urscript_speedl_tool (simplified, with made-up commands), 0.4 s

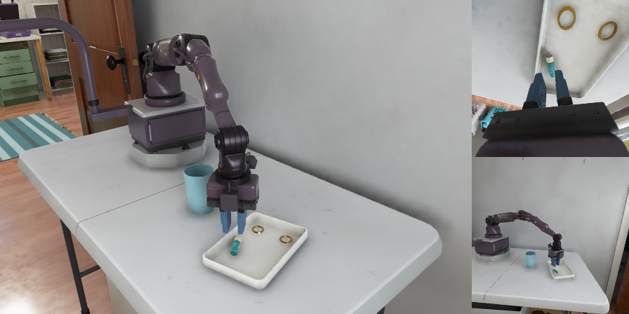R -14 441 675, 0 100 0, 98 0 -18, 19. Camera 1246, -1 40 92, 100 2 0

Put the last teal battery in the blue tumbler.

speedl(in_tool([-0.006, 0.004, 0.017, 0.00, 0.00, 0.00]), a=5)
rq_move(203)
